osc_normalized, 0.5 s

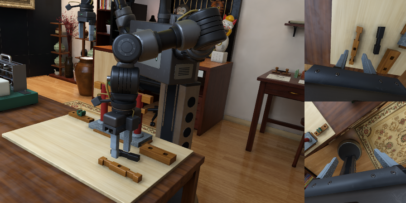R 358 -219 1096, 1 0 -100, -1 -100 0, 110. L 553 469 844, -1 0 -100, -95 -31 1, 41. Camera 922 1043 1209, -60 -74 -30, -79 61 9

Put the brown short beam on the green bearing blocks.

[0.000, 0.000, 0.000, 0.000, 0.000, 0.000, -1.00, 0.000, 0.007, -0.089, 0.000, 0.000, 0.000, 0.25]
